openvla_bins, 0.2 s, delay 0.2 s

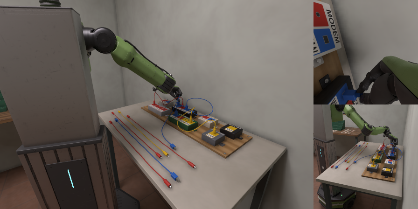R 168 -34 1099, 51 85 -16, 68 -28 68, 0, tips 15 42 124, 26 50 125, 6 43 70, -10 40 62. Base. Camera 1258, -2 -93 -36

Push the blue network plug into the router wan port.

130 127 125 131 129 127 1 128 128 128 128 128 128 128 128 127 128 129 127 128 128 128
